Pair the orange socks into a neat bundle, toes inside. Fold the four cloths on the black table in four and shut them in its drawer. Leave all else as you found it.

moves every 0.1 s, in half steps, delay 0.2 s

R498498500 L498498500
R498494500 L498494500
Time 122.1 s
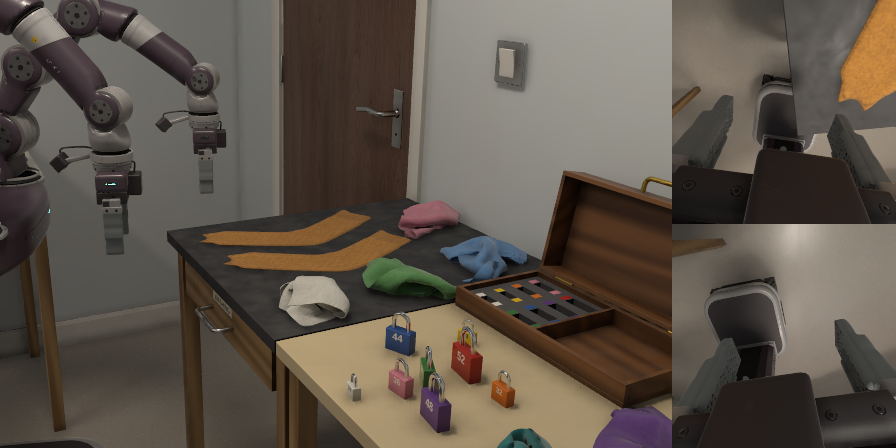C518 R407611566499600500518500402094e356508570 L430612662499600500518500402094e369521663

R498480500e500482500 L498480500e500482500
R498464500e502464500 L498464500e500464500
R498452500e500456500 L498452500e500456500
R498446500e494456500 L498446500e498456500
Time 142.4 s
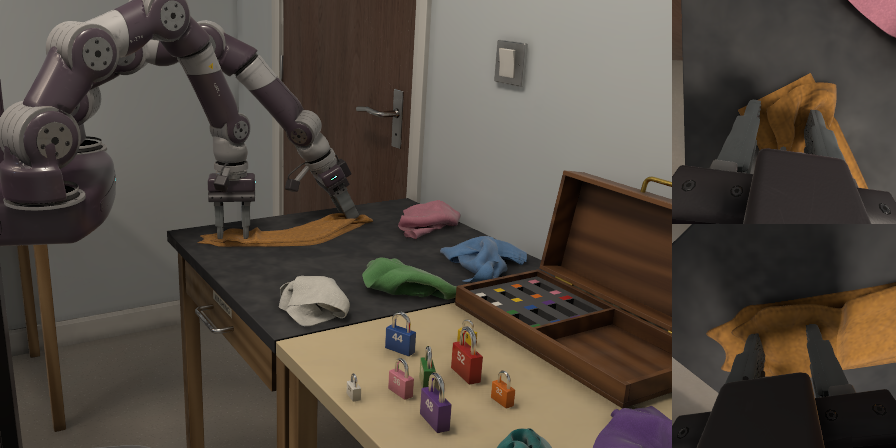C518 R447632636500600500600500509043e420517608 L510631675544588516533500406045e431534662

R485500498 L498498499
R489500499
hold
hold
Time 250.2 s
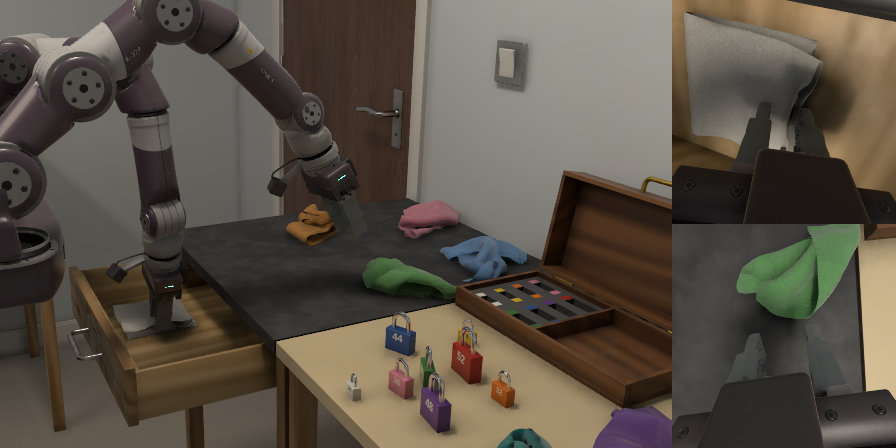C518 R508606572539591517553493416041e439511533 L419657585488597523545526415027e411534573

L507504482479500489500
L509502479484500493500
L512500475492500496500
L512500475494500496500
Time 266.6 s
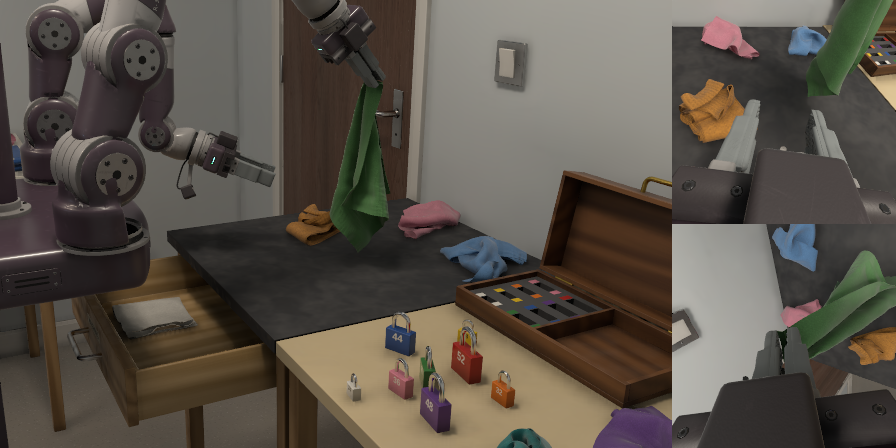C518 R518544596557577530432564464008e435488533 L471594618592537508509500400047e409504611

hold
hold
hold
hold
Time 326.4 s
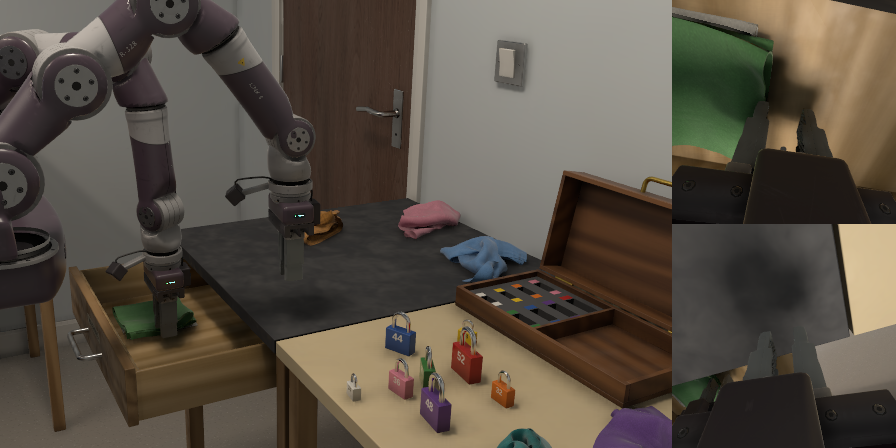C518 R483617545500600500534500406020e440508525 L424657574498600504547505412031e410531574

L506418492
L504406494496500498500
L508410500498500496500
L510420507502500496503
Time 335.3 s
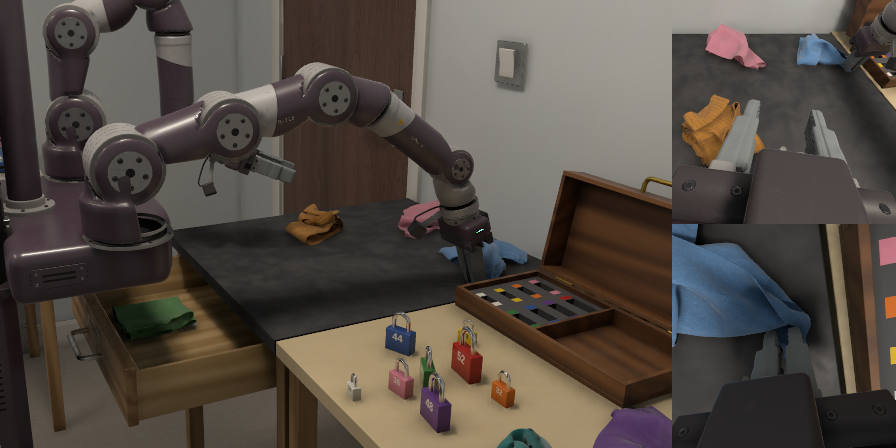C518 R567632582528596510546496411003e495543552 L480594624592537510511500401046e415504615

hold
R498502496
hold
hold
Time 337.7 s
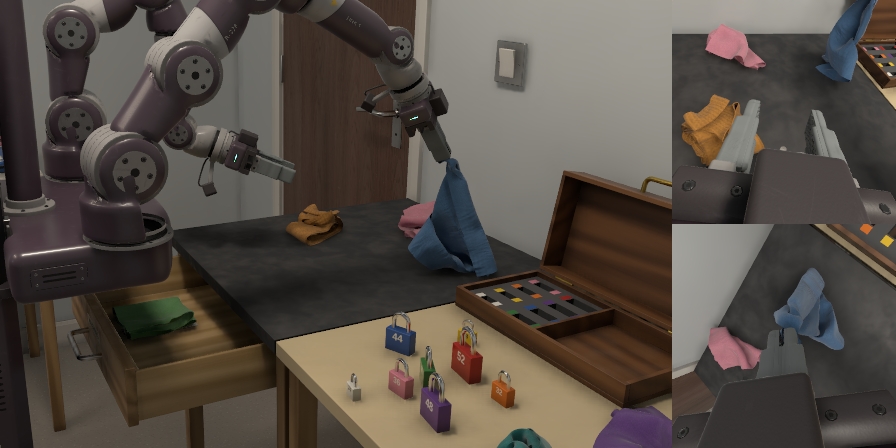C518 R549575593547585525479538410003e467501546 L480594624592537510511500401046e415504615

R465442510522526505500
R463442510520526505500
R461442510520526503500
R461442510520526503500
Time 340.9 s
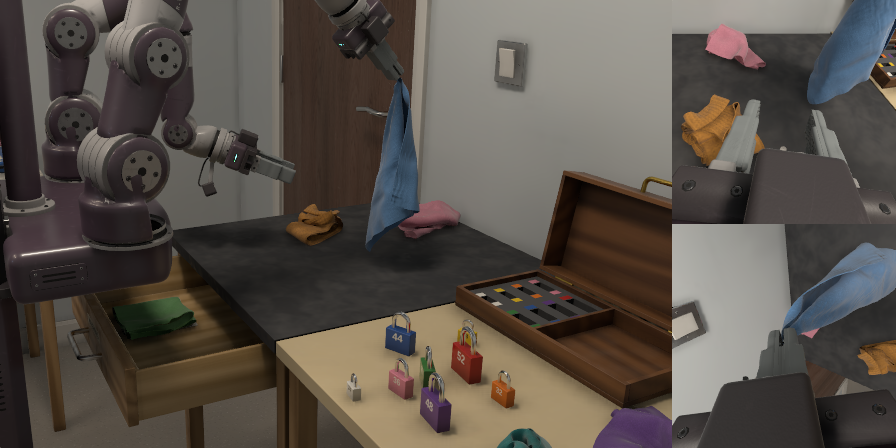C518 R527542600558575531438565457003e442488537 L480594624592538510511500401046e415504615

hold
hold
hold
hold
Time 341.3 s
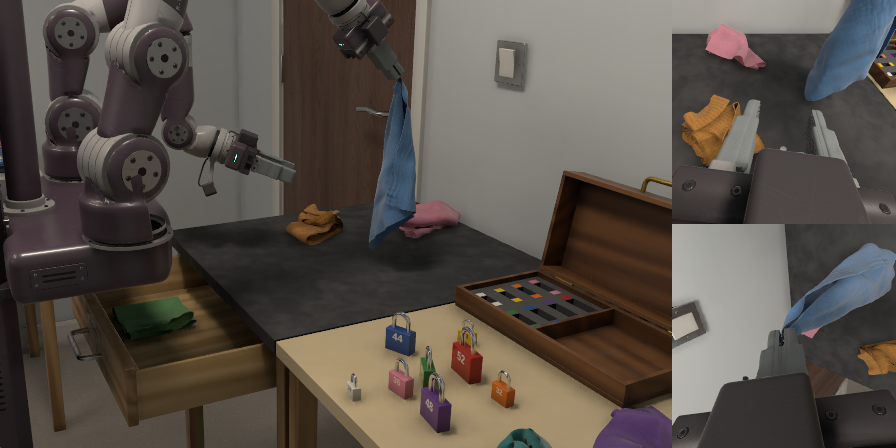C518 R527542600558575531438565457003e442488537 L480594624592538510511500401046e415504615

hold
hold
hold
hold
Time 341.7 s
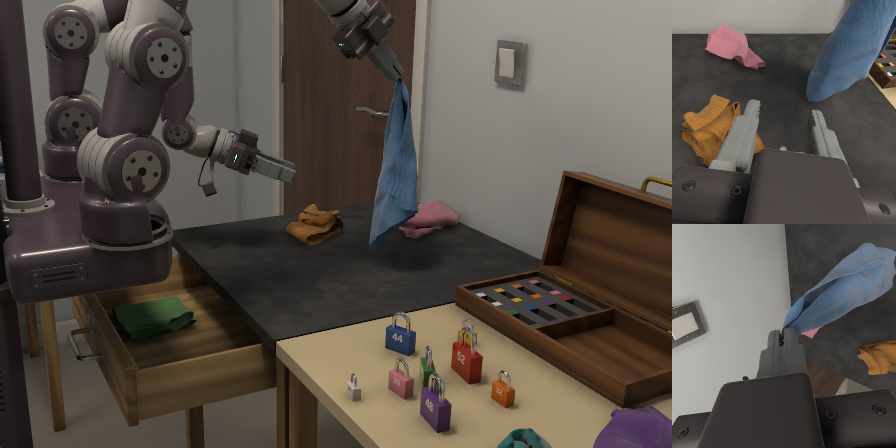C518 R527542600558575531438565457003e442488537 L480594624592537510511500401046e415504615

hold
hold
hold
hold
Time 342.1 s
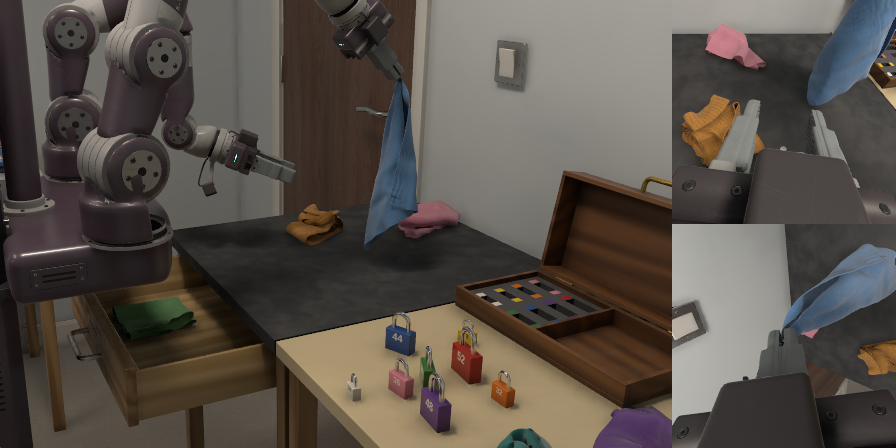C518 R527542600558575531438565457003e442488537 L480594624592538510511500401046e415504615

hold
hold
hold
hold
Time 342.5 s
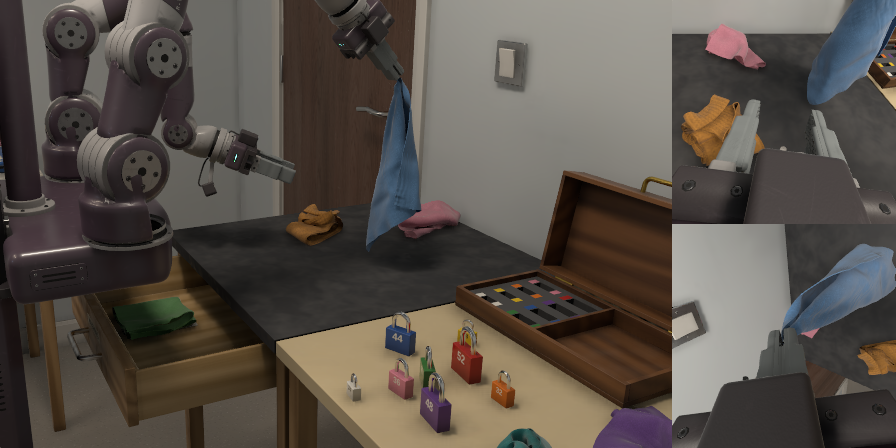C518 R527542600558575531438565457003e442488537 L480594624592538510511500401046e415504615

L520486465500504496494
L541474434500510494489
L548470422500512492500
L550472427500512492495
L552476431500512492500
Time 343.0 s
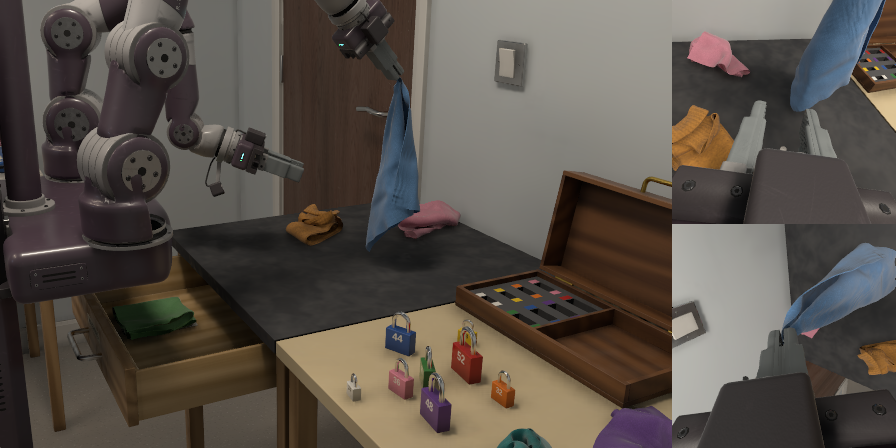C518 R527542600558575531438565457003e442488537 L487590613594534505505500400035e416503609

L551482437500512492500
L551486443500508494500
L553488445500506494497
L555490449500506494500
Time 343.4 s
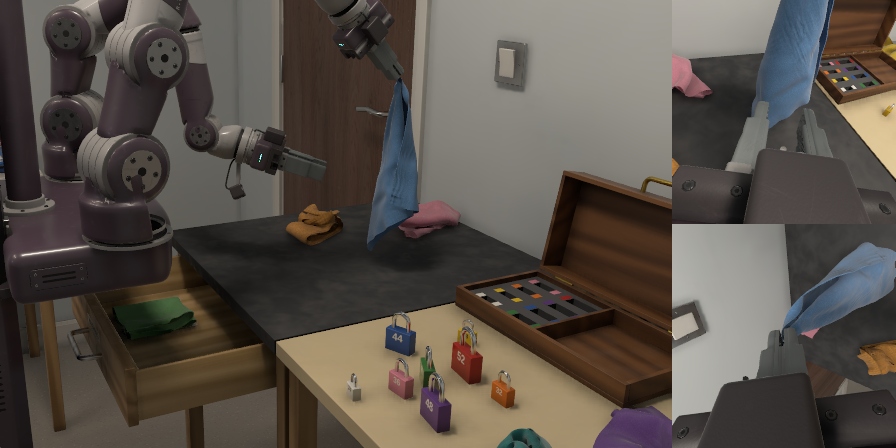C518 R527542600558575531438565457003e442488537 L499586599596529498498500400030e420504602

L557492453500506494500
L556492457500506496500
L554494463498506496500
L531496478
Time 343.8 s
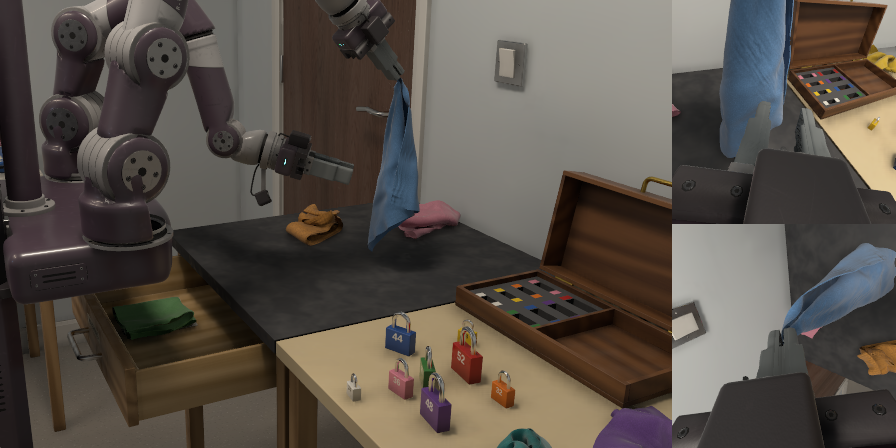C518 R527542600558575531438565457003e442488537 L512585589597526494494500400027e426508597

hold
L498498500
hold
hold
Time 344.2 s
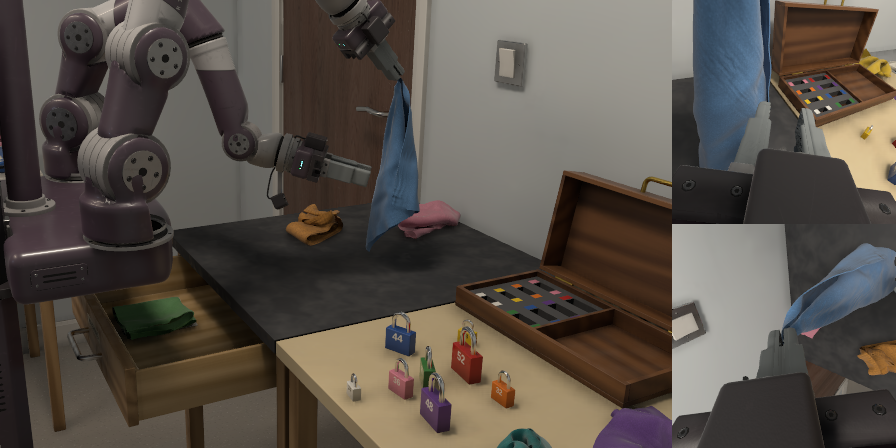C518 R527542600558575531438565457003e442488537 L516585586597524493493500400027e428509596

L502470500500486498497
L506442498500472494495
R496496500 L508434496500468494500
L508440498500468496500
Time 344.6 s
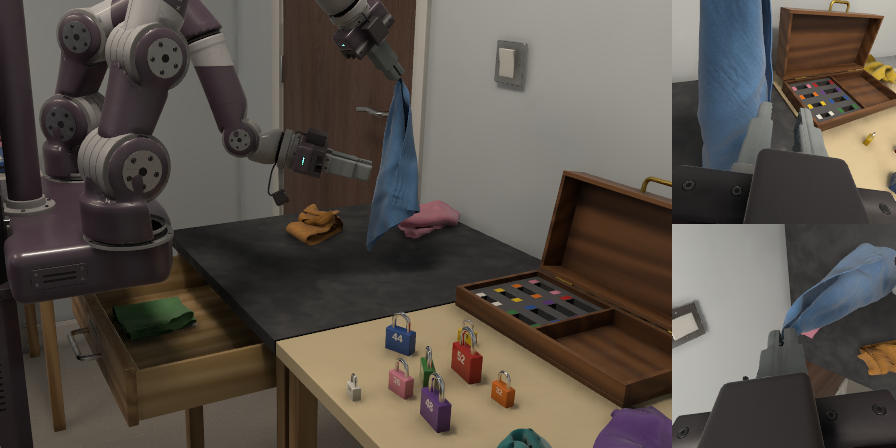C518 R527542600558576531438565457003e442488537 L517581586597523499500500400022e426508595

L512448503496472496500
L514454505492476494500
L518456505488478493500
L520460505488480493500
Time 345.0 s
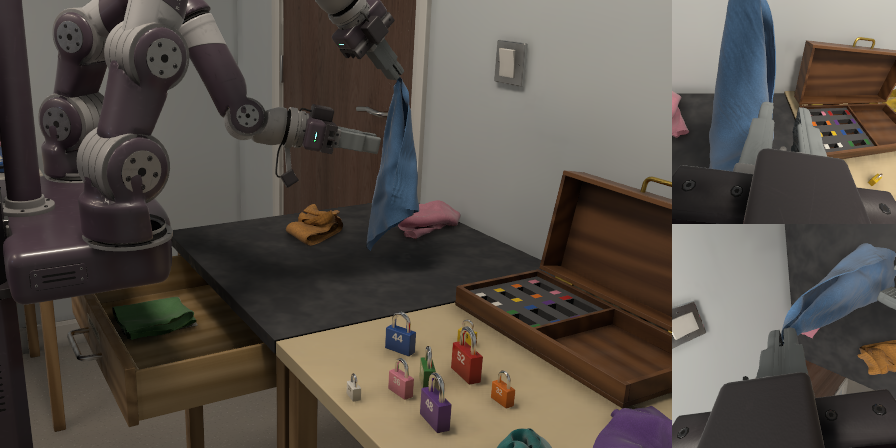C518 R527542600558575531438565457003e442488537 L520568586595520522523497403022e422504589

L522466507490480493500
L524470507490480493500
L514482505494488496500
L502494502
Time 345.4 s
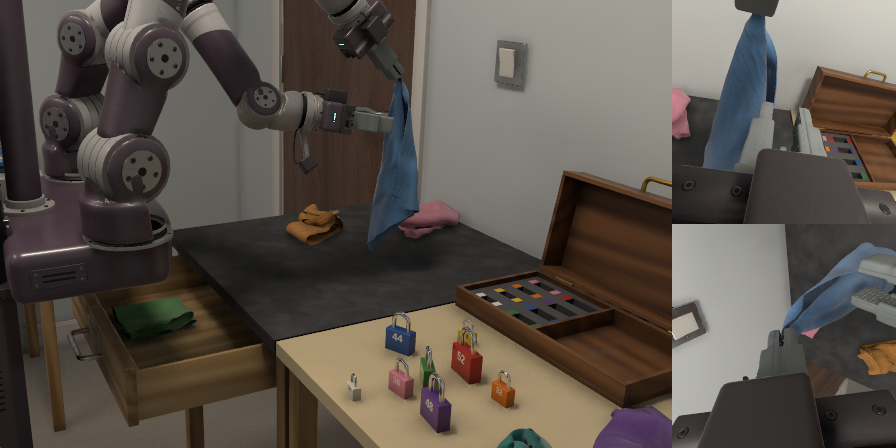C518 R527542600558575531438565457003e442488537 L525561587592518534536488407022e423504587

hold
hold
hold
L508500508
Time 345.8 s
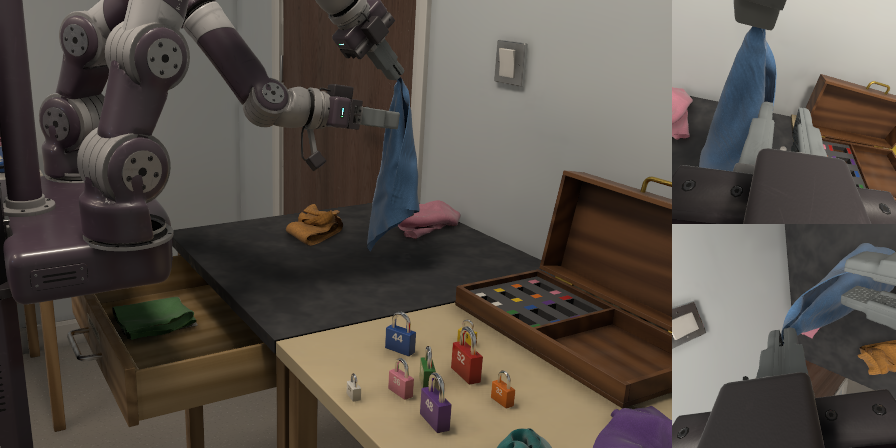C518 R527542600558575531438565457003e442488537 L526560587591518537539487409022e424504586

L517502517
L521504517
L521502511
L520504507
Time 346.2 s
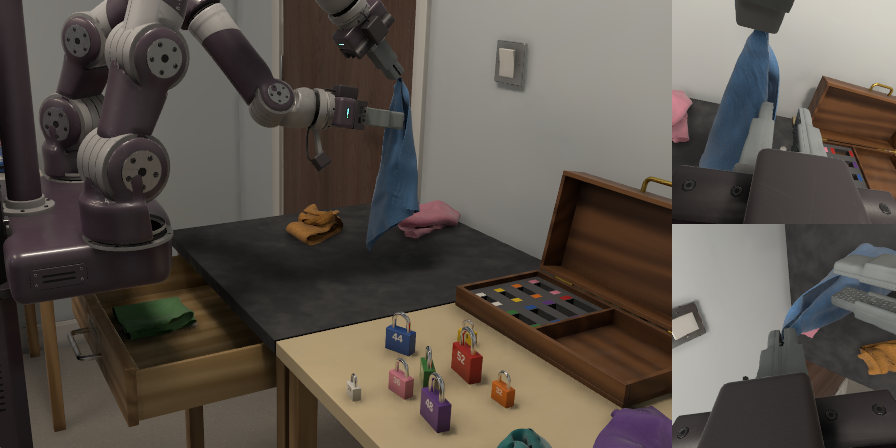C518 R527542600558575531438565457003e442488537 L529561590591518537539487409022e426505587

L516504503
L508502500
hold
hold
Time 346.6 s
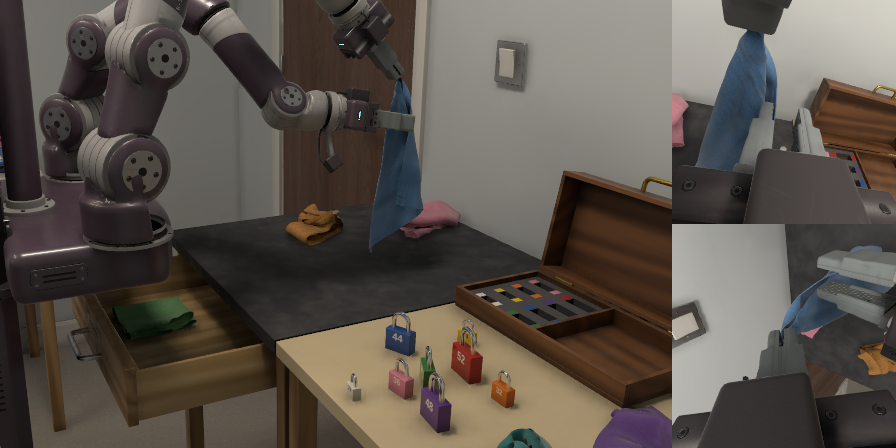C518 R527542600558575531438565457003e442488537 L534562591591518537539487409022e429508587

hold
hold
hold
hold
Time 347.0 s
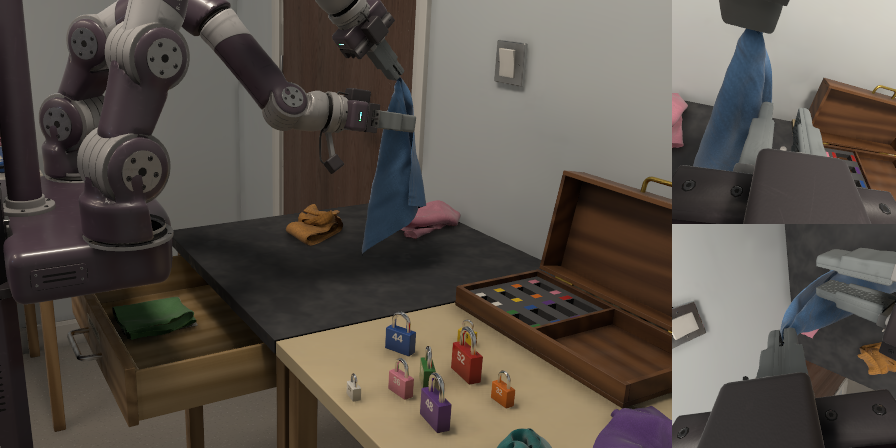C518 R527542600558575531438565457003e442488537 L534562591591518537539487409022e429508587

hold
hold
hold
hold
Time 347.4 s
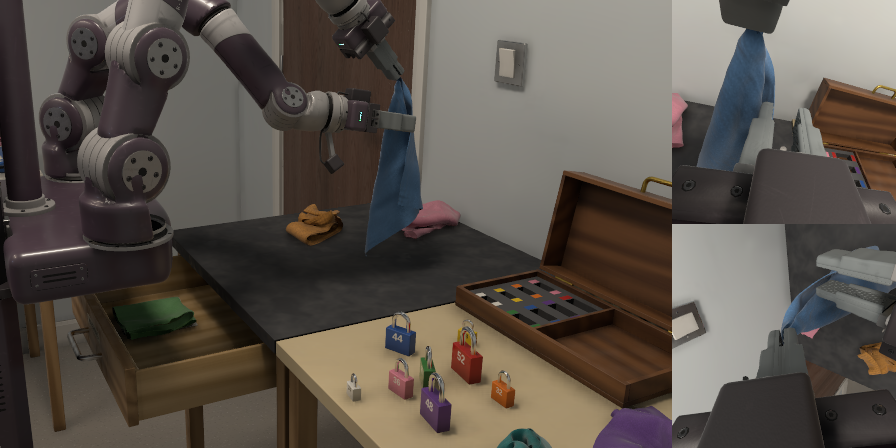C518 R527542600558575531438565457003e442488537 L534562591591518537539487409022e429508587

L498498502
hold
hold
hold
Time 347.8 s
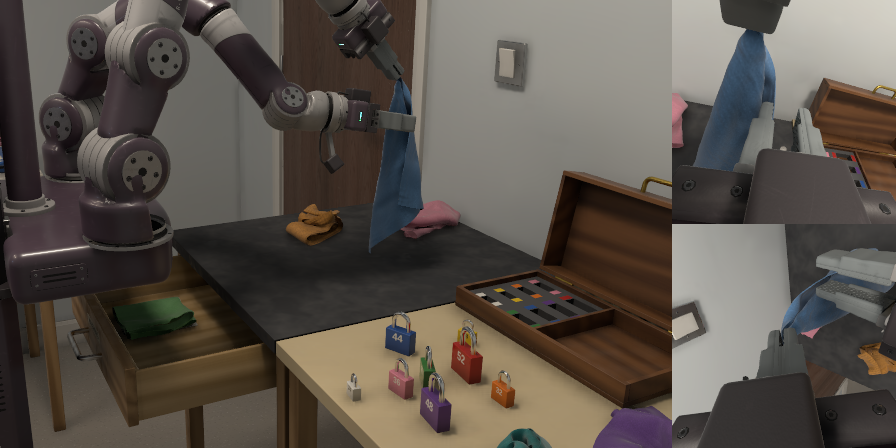C518 R527542600558575531438565457003e442488537 L534562591591518537539487409022e429508588

hold
hold
hold
hold
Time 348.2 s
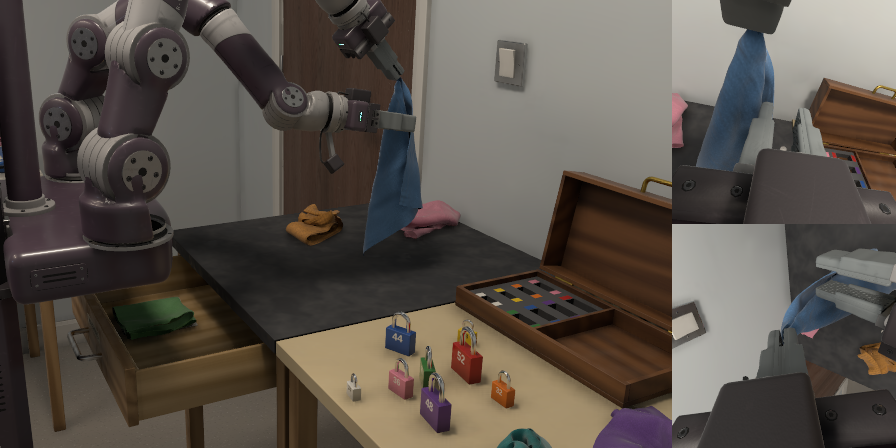C518 R527542600558575531438565457003e442488537 L534562591591518537539487409022e429508588

hold
hold
hold
hold
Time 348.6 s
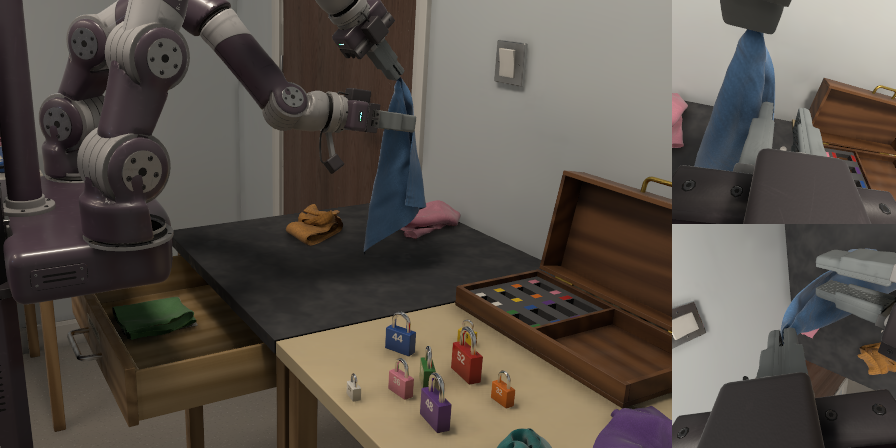C518 R527542600558575531438565457003e442488537 L534562591591518537539487409022e429508588

hold
hold
hold
hold
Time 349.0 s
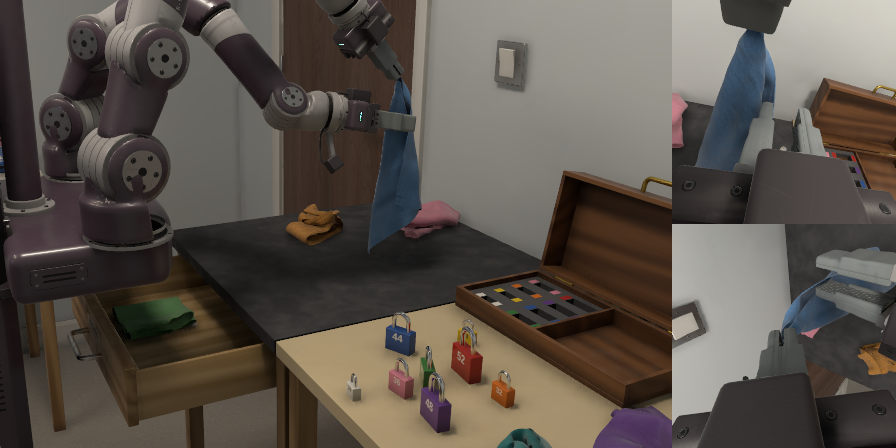C518 R527542600558575531438565457003e442488537 L534562591591518537539487409022e429508588

hold
hold
hold
hold
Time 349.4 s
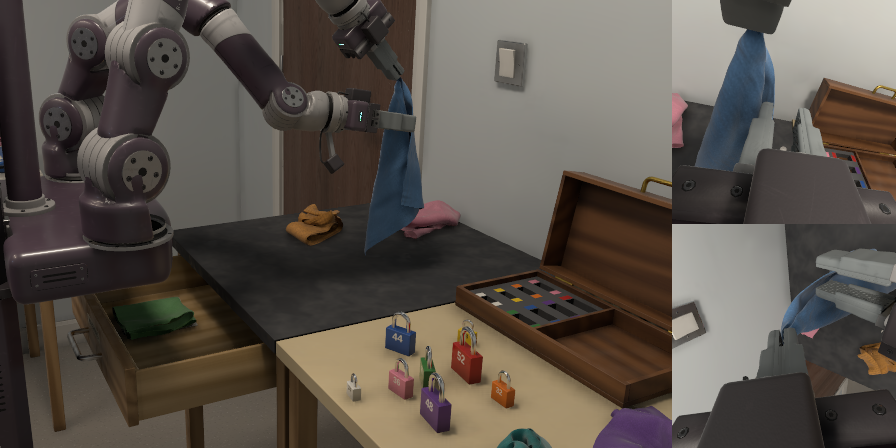C518 R527542600558575531438565457003e442488537 L534562591591518537539487409022e429508588

hold
hold
hold
hold
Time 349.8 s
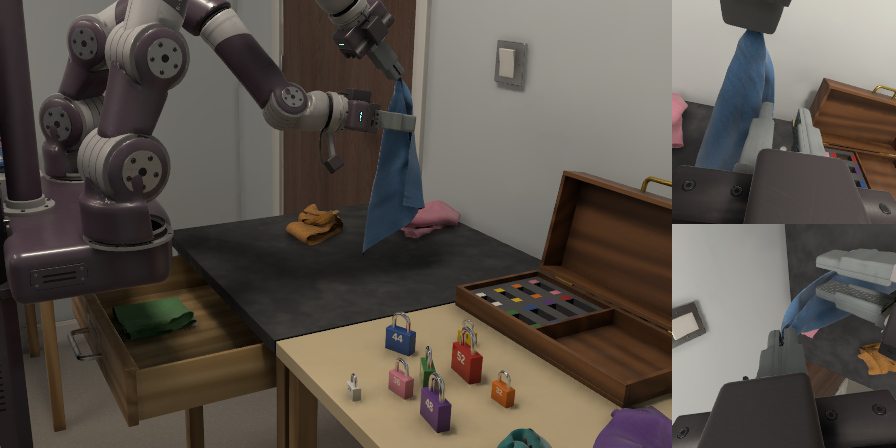C518 R527542600558575531438565457003e442488537 L534562591591518537539487409022e429508588

hold
hold
hold
hold
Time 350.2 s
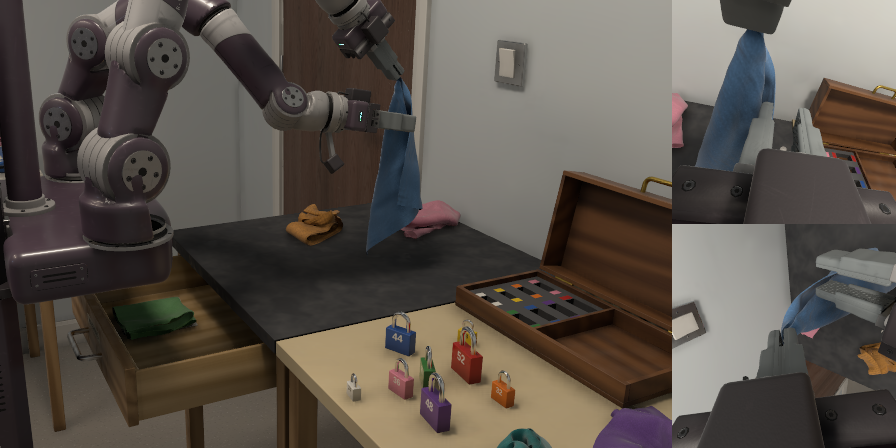C518 R527542600558575531438565457003e442488537 L534562591591518537539487409022e429508588

hold
L498506500
L498514498
L500518498
L500520498
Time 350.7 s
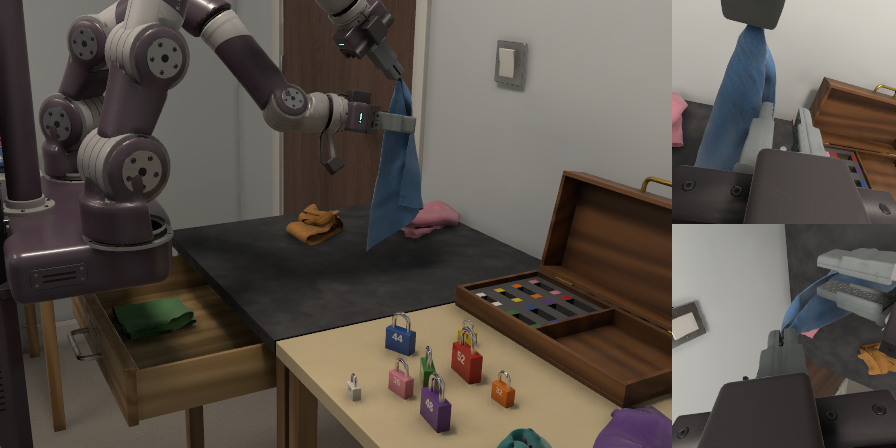C518 R527542600558575531438565457003e442488537 L534564591591518537539487409022e430509587

L500522498
L500522496
L500522496
L502522496
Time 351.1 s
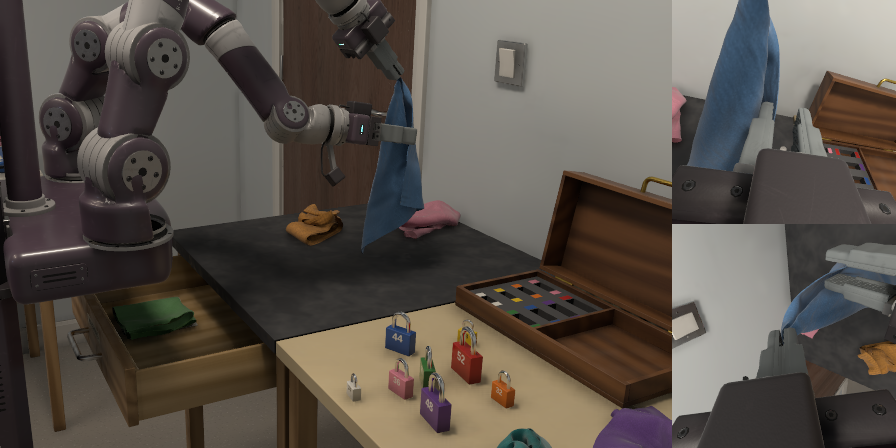C518 R527542600558575531438565457003e442488537 L535568591591518537539487409022e432511586

L500512498
hold
L496498500
hold
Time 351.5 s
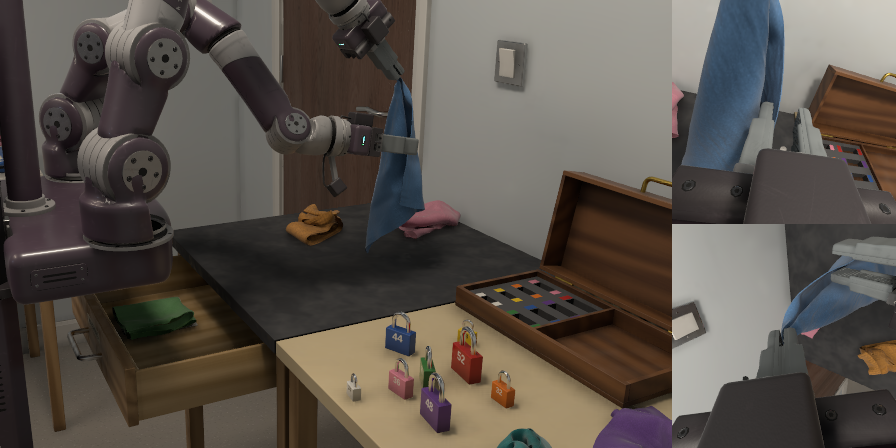C518 R527542600558575531438565457003e442488537 L535572590591518537539487409022e434514585

hold
hold
hold
hold
hold
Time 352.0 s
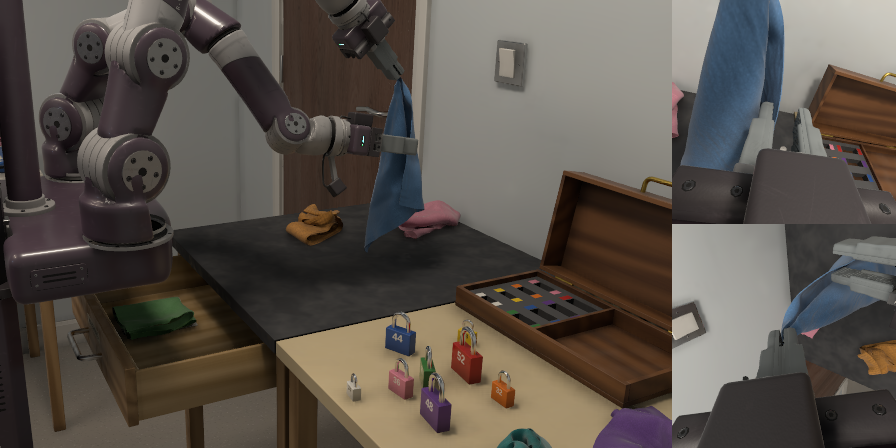C518 R527542600558575531438565457003e442488537 L535572590591518537539487409022e434514585

hold
hold
hold
hold
hold
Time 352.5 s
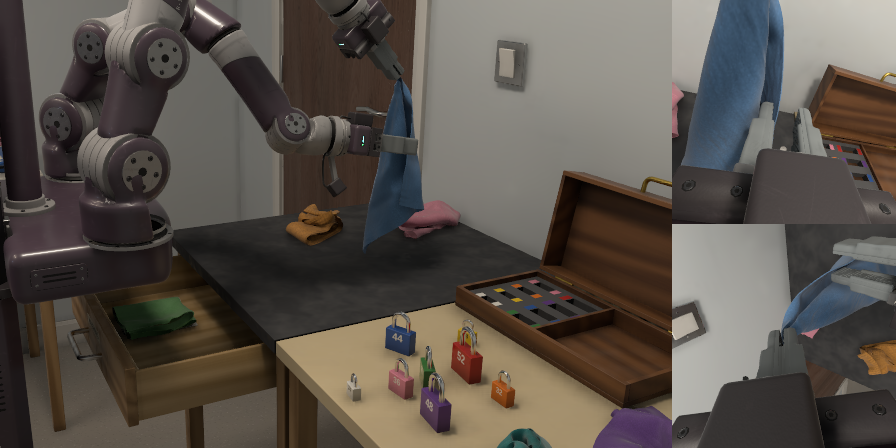C518 R527542600558575531438565457003e442488537 L535572590591518537539487409022e434514585

hold
hold
hold
hold
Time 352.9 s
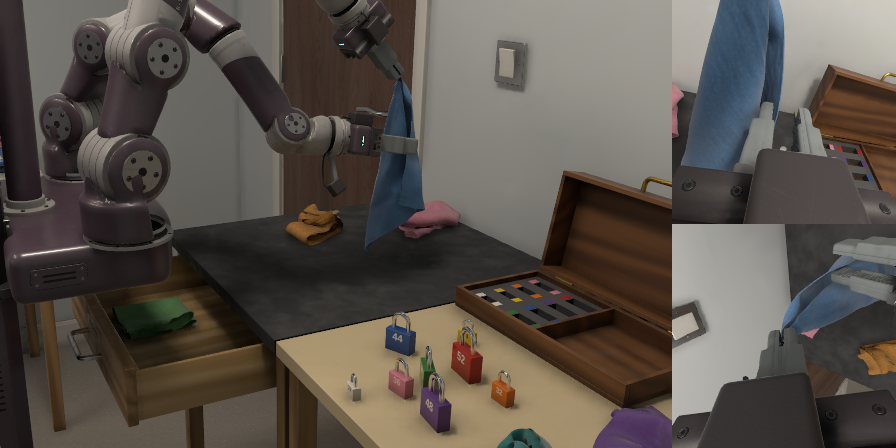C518 R527542600558575531438565457003e442488537 L535572590591518537539487409022e434514585

hold
L498514498502506498500
L496530496506512498497
L496536496508514500500
L496536494506516500500
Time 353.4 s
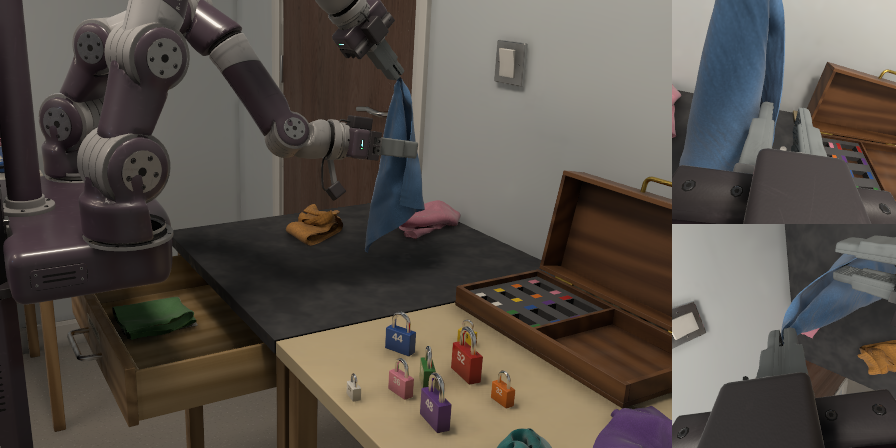C518 R527542600558575531438565457003e442488537 L535574589593517534536488408021e435515585

L496536494506516500500
L496538494508516498500
L496538494508518498500
L496536496506518500500
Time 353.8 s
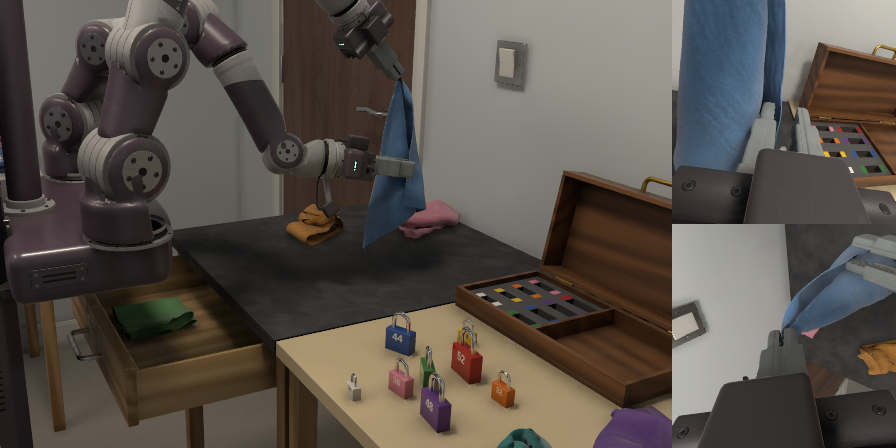C518 R527542600558575531438565457003e442488537 L535583588596515524525493404019e437519587

L498522498
hold
hold
hold
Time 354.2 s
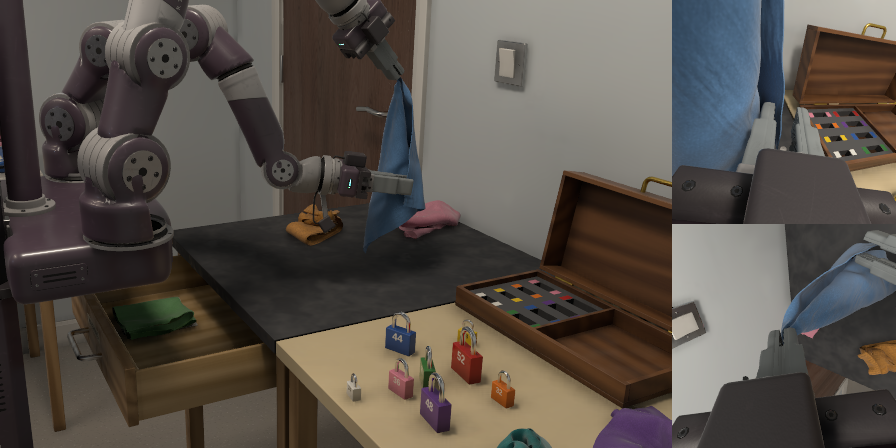C518 R527542600558575531438565457003e442488537 L535589587598514515516496401019e440523588

hold
hold
hold
hold
hold
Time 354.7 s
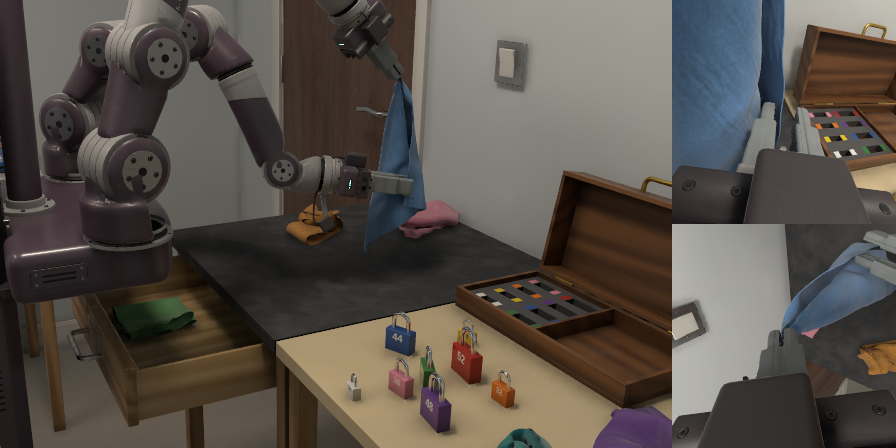C518 R527542600558575531438565457003e442488537 L535589587598514515516496401019e440523588

hold
hold
hold
hold
hold
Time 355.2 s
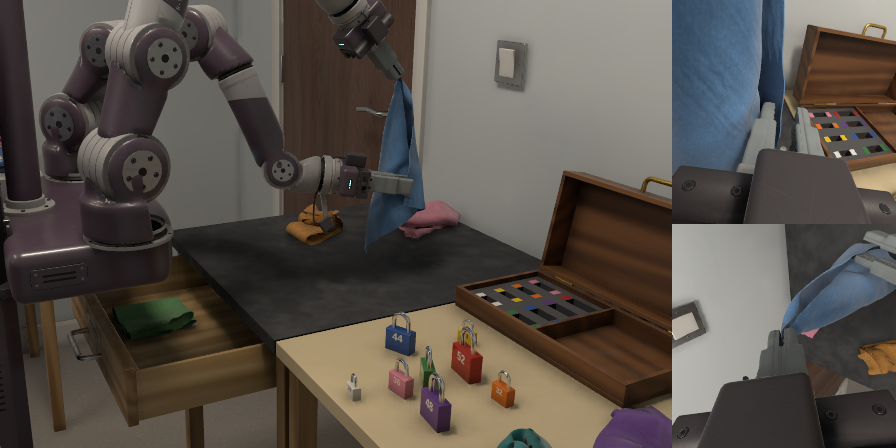C518 R527542600558575531438565457003e442488537 L535589587598514515516496401019e440523588

L496518500502500498497
L494536498
L496532498
L496520500
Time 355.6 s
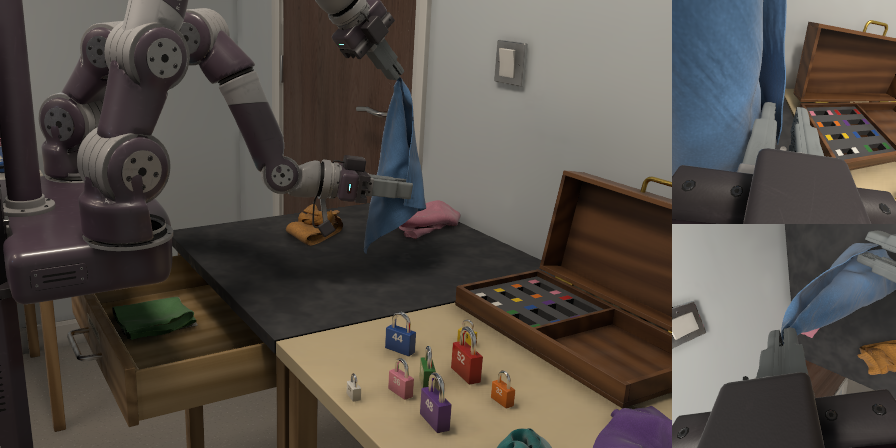C518 R527542600558575531438565457003e442488537 L534592587598514516516497401016e441525588

L496510500
hold
hold
L498496500500500500484
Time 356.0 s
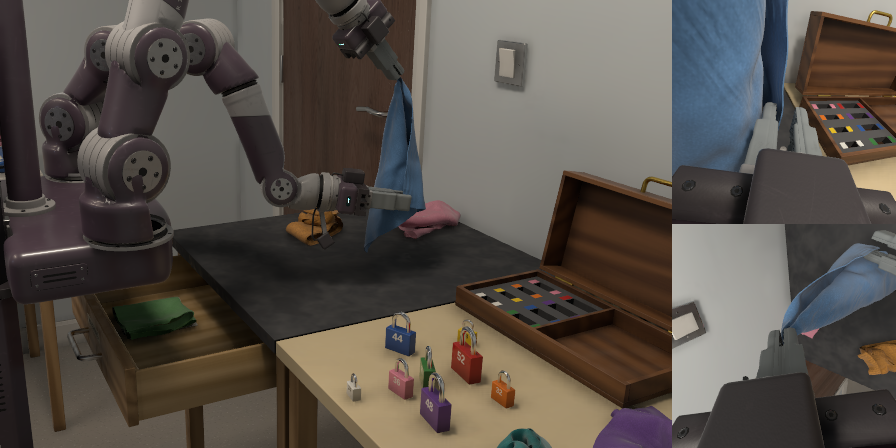C518 R527542600558575531438565457003e442488537 L534597587598514516516497401016e443529587

hold
hold
hold
hold
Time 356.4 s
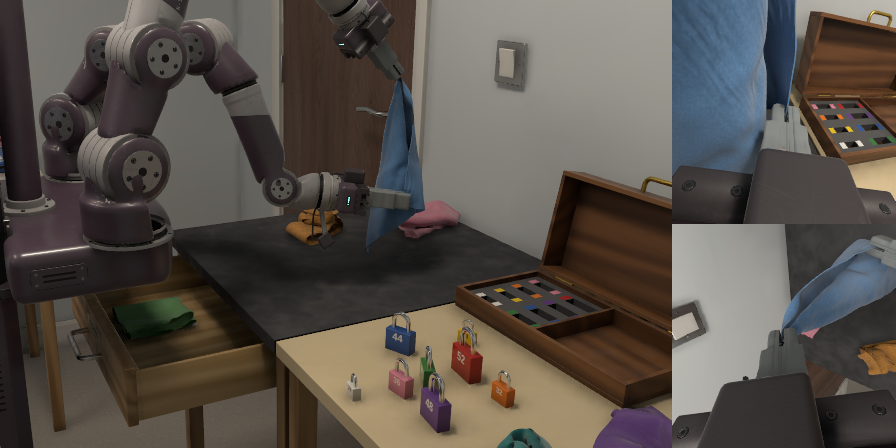C518 R527542600558575531438565457003e442488537 L534596587598514516516497401002e443529587

hold
hold
hold
hold
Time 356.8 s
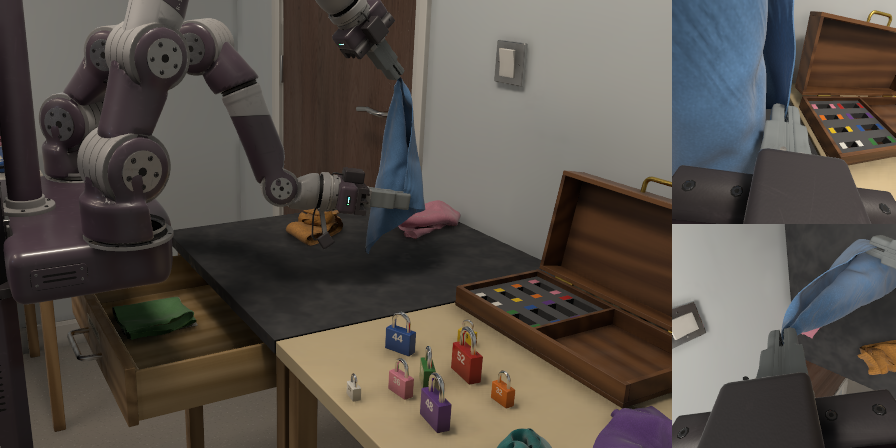C518 R527542600558575531438565457003e442488537 L534596587598514515516497401002e443529587

hold
hold
hold
hold
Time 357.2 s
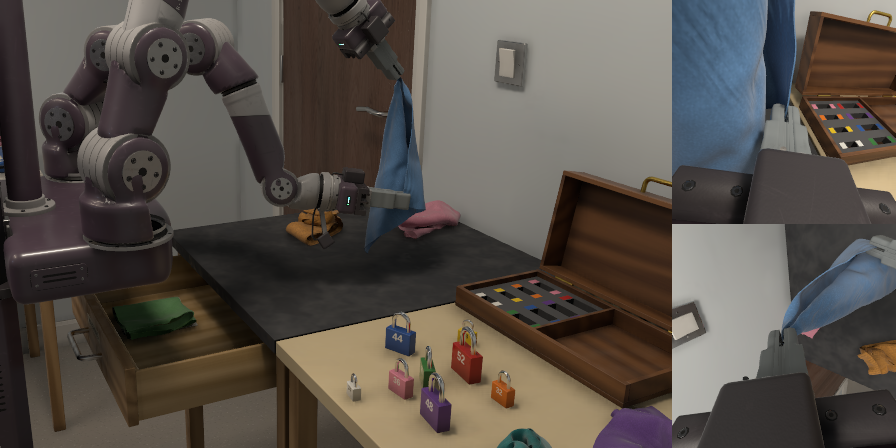C518 R527542600558575531438565457003e442488537 L534596587598514515516497401002e443529587

hold
hold
hold
R498500498510508505500 L484496501502504504500
R496502494517514511500 L470494502506508506500
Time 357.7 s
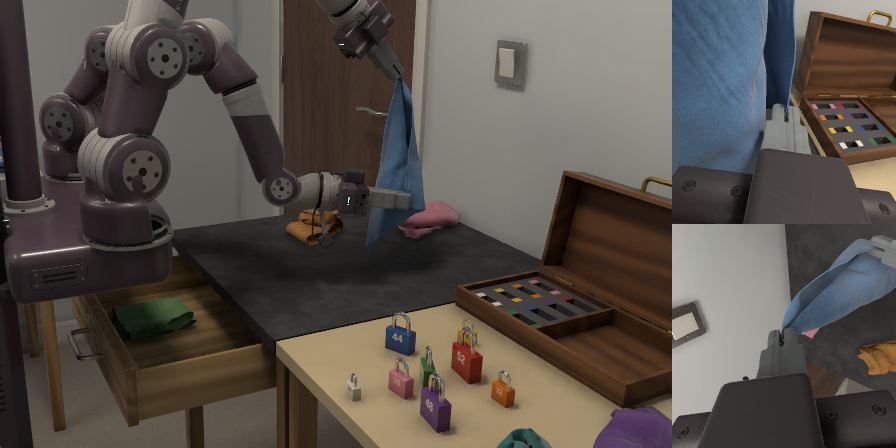C518 R527542600558575531438565457003e442488537 L534596587598514515516497401002e443529587

R496502492521516511500 L464492502508510506500
R496502492521518511500 L466490504508510506500
R496502494521518511500 L468490504510510507500
R496502494521516513500 L466490506510510507500
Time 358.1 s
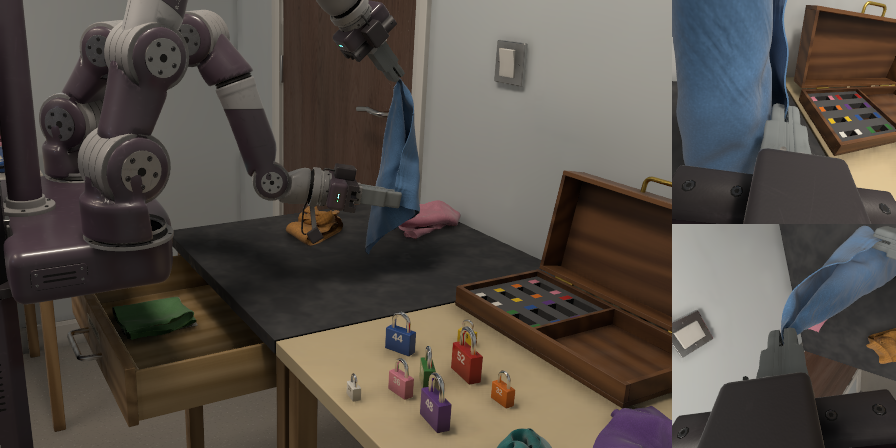C518 R527543598556575535430565472003e442487535 L528595587598517510510502401002e439523590

R494502494521516511500 L466490506508510506500
R494502492519518511500 L468490508508508506500
R494502492521518513500 L465490510510508507500
R494502492521518515500 L465490512510508507500
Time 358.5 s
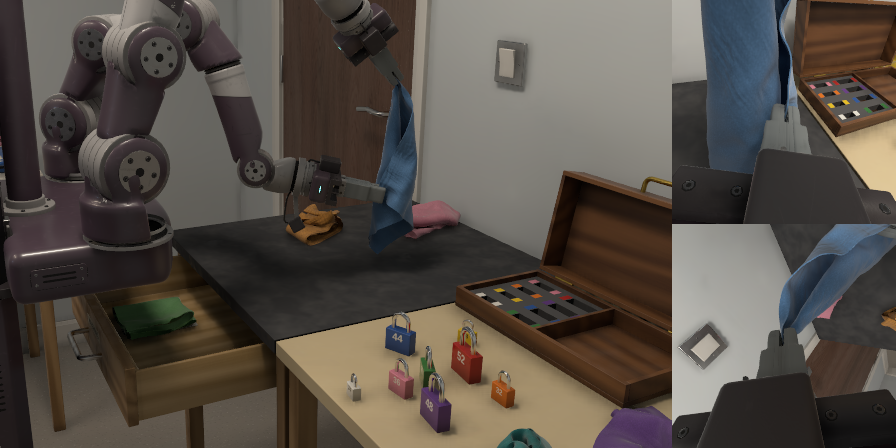C518 R527543597554574539422562490003e441487534 L522594588598521505503508400002e436519592

R492502492521520517500 L465490514508508506500
R492502492523520517500 L465490516508508506500
R490502491523520517500 L465488518510506507500
R491500489521520517500 L465486520510506507500
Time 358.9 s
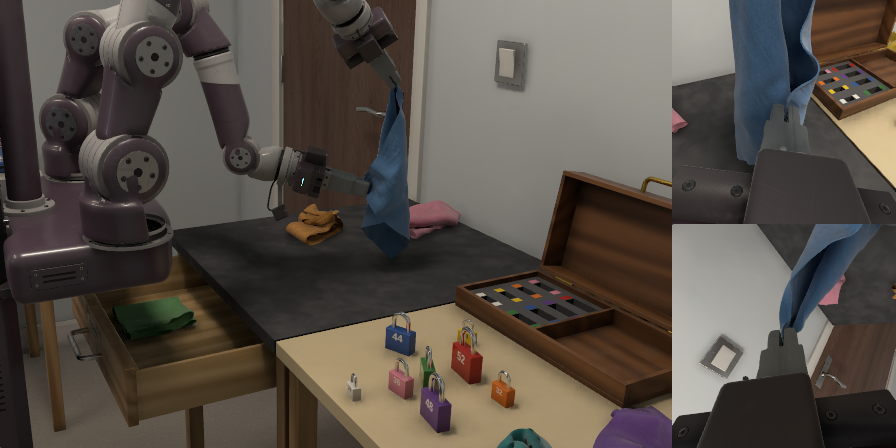C518 R526544595552574544415551514003e440486532 L514591591596527500496515401002e430512597

R490502491521518517500 L465486522510506505500
R490502491523520515500 L465488522510506505500
R488502491523520515500 L467486522508506506500
R488502491521520517500 L469484520508506506500
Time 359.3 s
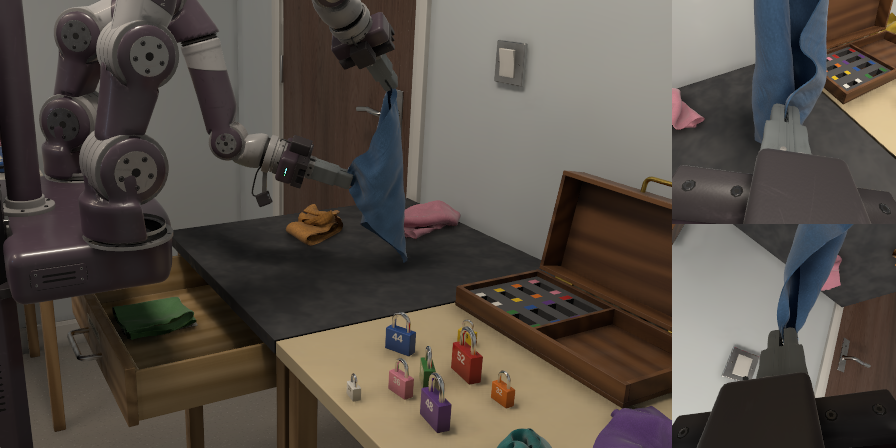C518 R524545594549572548413538532003e439486530 L508589595595531498491521403002e425508600

R488502491521520517500 L471486523512504507500
R488502491523520517500 L473486523514502507500
R488504491521518517500 L475484521514500509500
R488504491519520519500 L475484521514500509500
